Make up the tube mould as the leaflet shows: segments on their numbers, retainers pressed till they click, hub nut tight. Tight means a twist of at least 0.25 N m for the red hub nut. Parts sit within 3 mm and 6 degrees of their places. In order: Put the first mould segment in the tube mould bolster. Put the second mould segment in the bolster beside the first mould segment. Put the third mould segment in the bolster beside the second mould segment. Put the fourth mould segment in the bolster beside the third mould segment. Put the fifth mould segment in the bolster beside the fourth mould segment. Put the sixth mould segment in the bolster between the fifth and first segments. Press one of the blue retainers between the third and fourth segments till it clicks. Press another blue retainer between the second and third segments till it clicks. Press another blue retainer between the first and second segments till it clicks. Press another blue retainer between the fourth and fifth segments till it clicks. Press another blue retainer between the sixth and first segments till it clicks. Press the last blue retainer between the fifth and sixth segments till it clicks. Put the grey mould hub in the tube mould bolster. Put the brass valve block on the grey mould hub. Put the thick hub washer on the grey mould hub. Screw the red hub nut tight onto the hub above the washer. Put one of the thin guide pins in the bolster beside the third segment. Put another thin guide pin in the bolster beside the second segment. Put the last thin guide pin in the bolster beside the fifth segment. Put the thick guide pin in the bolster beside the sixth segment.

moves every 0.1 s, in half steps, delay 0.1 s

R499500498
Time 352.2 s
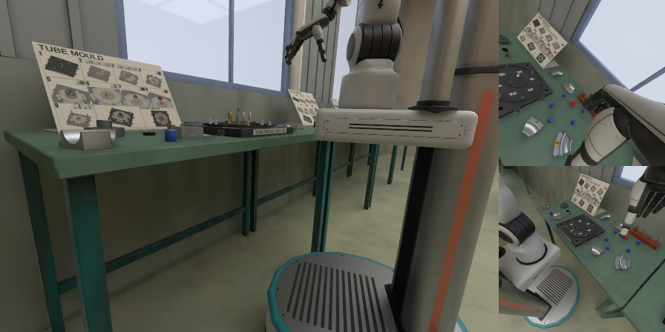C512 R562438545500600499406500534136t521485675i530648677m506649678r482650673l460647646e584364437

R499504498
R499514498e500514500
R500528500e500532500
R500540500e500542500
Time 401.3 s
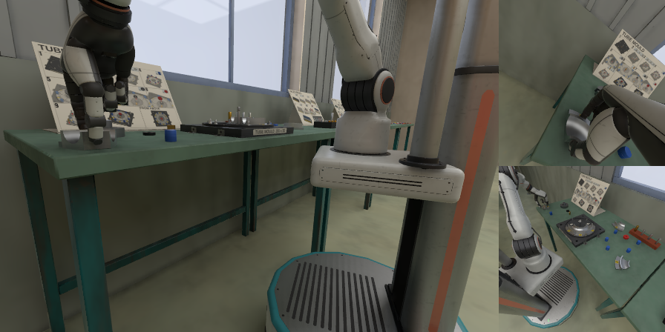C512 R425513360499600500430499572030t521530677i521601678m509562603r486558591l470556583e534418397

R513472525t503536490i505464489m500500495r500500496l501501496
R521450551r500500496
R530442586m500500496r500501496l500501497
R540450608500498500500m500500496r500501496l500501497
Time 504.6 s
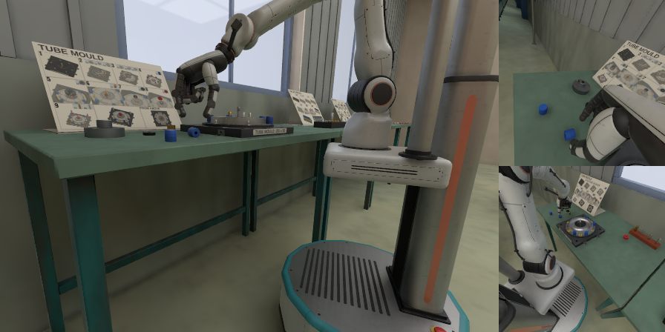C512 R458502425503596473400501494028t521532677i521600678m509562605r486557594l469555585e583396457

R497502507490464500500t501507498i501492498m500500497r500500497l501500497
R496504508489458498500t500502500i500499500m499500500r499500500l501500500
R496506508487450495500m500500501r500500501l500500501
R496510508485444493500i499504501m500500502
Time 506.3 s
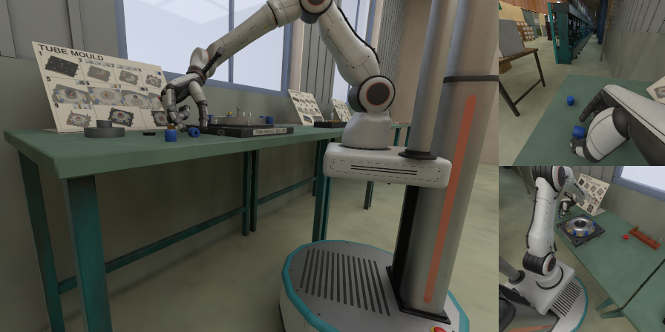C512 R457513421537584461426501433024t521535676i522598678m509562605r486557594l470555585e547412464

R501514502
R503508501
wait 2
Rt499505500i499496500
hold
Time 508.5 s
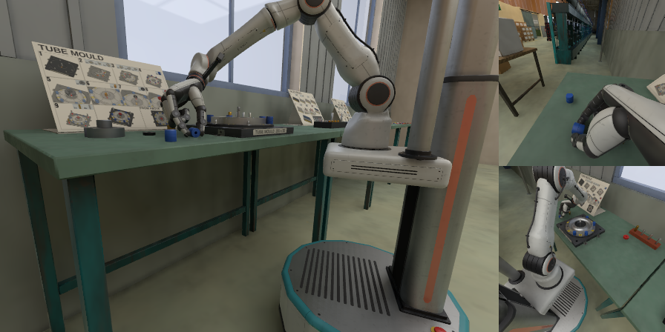C512 R457515422536584460425501433009t523544676i523586678m509562598r486557587l470557578e546413464

Rm500500496r500501496l500501497
Rm500500496r499501496l500501497
R504504499m500501496
R504498499m500501497r499502498l500501498
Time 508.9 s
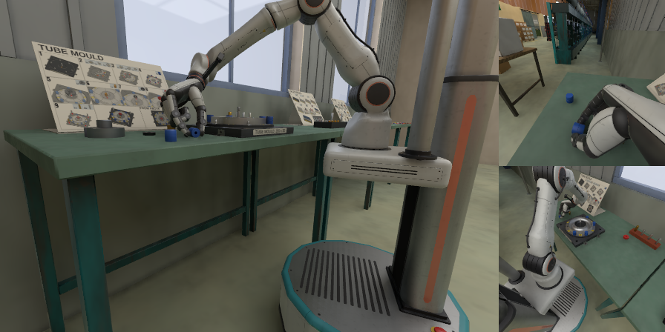C512 R457515422536584460425501433009t523544676i523586678m509562593r486558582l470558574e546413464

R504492499
R504486499
R503480501t500512497i501488496m500501499r500502499
R504478502t500507498i500492498l500501499
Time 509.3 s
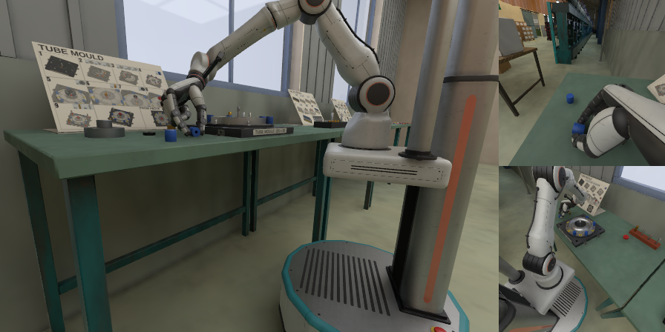C512 R457514422536584461425501433009t522544676i523586678m509563590r486560580l469559572e547412464

R502472503
R501464502
R503454501t501508498l501500500
R504446499
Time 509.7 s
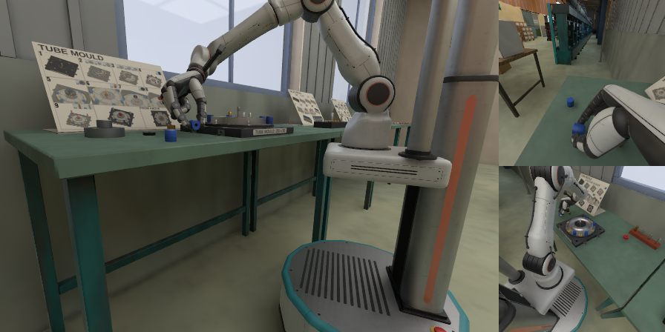C512 R457509422536585461425501433010t522544676i522587678m509564589r486561579l468560572e549411464

R503442501
R501446502t501510498i502490497
R503456501507500507500t501512497i502488496
R507478495524500520500t501513497i502486496
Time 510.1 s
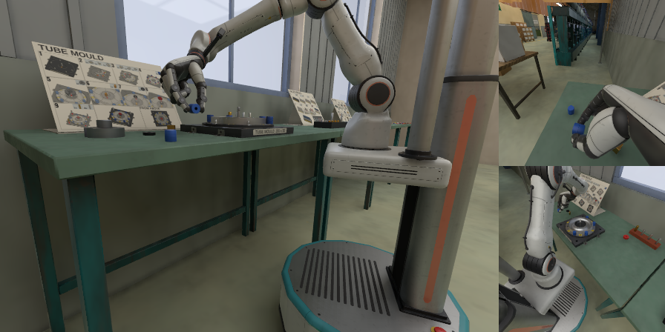C512 R457497422536585461425501433010t522544676i522587678m509564589r486561579l469560572e553408463

R510488490534498532500t501512497i501489497
R510492490538498535500t502513496i502487496
R512494492541500535500t502515496i503485495
R512496492541500535500t502516496i503483495
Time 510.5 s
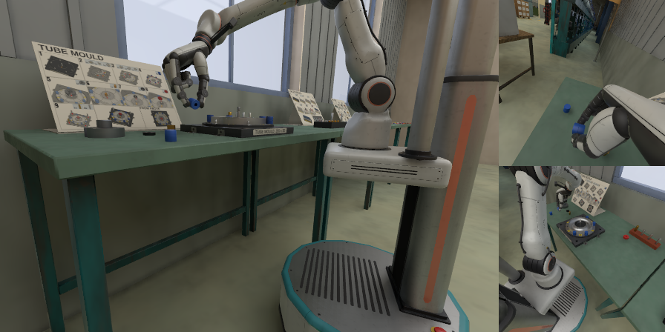C512 R458495421518597481426501433010t522544676i522587678m509564589r486561579l469560572e566401459

R512496492539500536500t501517495i502482494
R512498492539500536500
R512500492537500533500
R510500493531498527500
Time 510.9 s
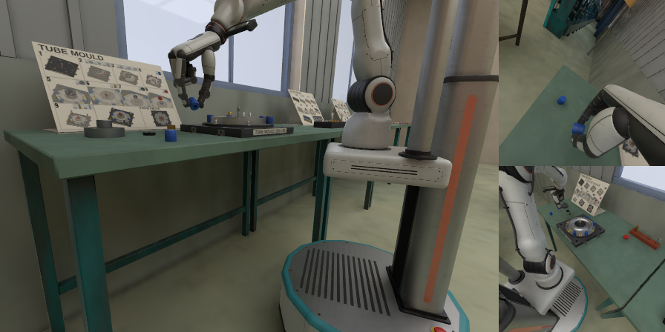C512 R458495421492599511425501434010t523544676i522586678m509564589r486561579l469560572e582396456

R508500494526498524500
R507500495522500521500
R507502495520500518500
R505502497517500515500
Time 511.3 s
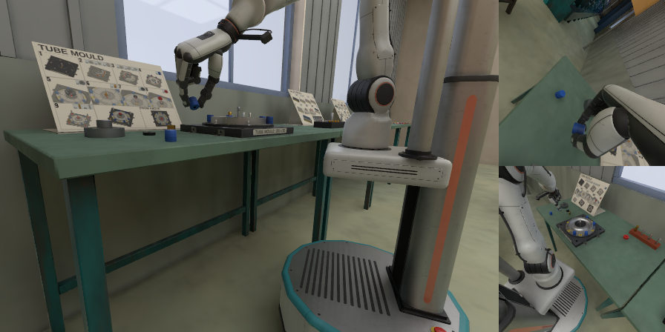C512 R459495421474592530425501434010t523544676i522586678m509564589r486561579l469560572e589395455

R505502497516500513500
R506502498516498513500
R504502499517498515500
R504502499517500515500
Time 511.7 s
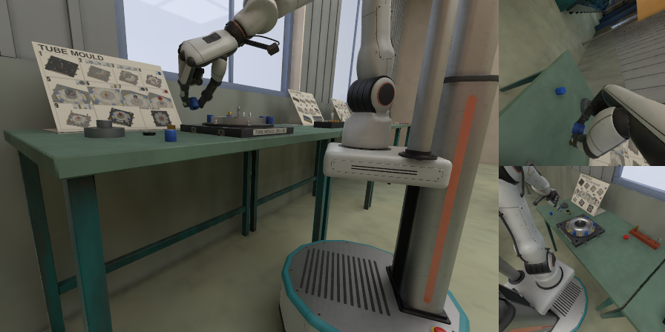C512 R459495421465584541426501433009t523544676i522586678m509564589r486561579l469560572e591395455

R503502498517500515500
R504502499517500515500
R504502499518500516500
R506506498522500521500
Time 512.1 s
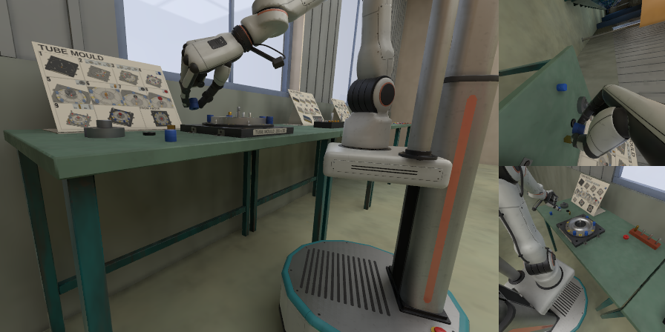C512 R459495421456574551426502433009t523544676i522586678m509564589r486561579l469560572e591395454

R505506497527500525500
R504506495525500522500
R502502499513500513500
hold
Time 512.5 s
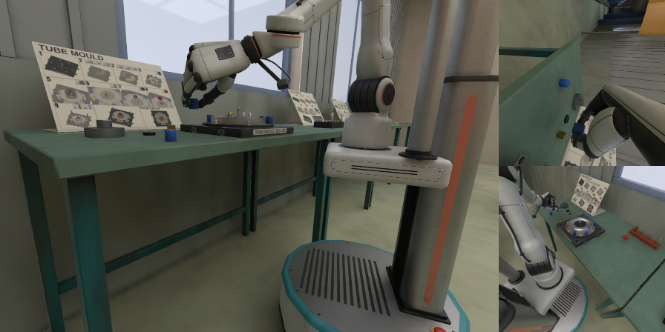C512 R459496420445556562425501433009t523544676i522586678m509564589r486561579l469560572e588395451

Rt501516496i502484495
Rt501510497i502489497
Rt500507498i501492498
hold
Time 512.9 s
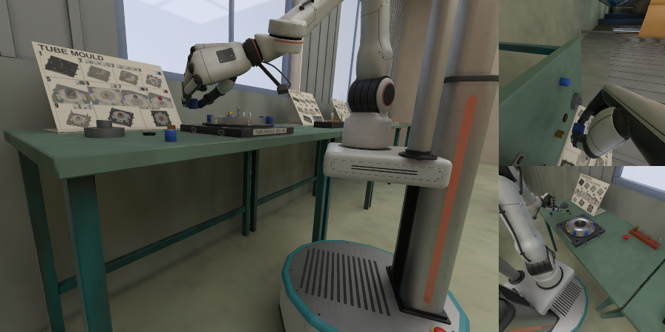C512 R459496420444554563425501433010t523544676i522586678m509564589r486561579l469560572e588395451

R501506502
R500524500
R500542500503500501500
R503548501
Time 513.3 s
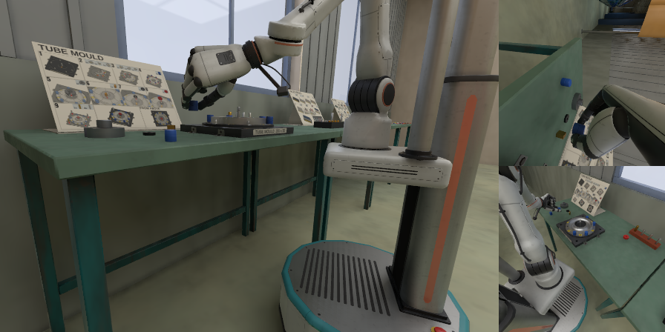C512 R459498420444554563425501433010t523544676i522587678m509564589r486561579l469560572e586396450

R503548501
R501544502
R501542502
R501534502
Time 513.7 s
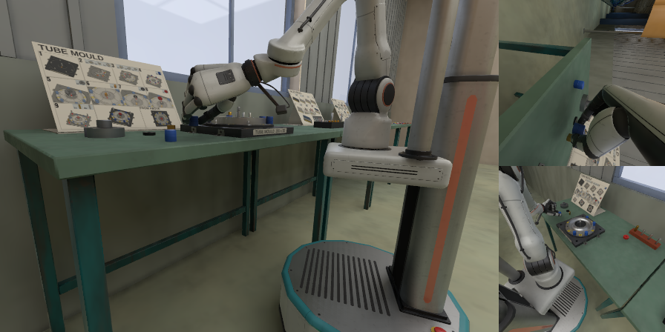C512 R459509420444553564425501434010t523544676i522587678m509564589r486561579l469560572e580398445

R503524501
R503510501
hold
hold
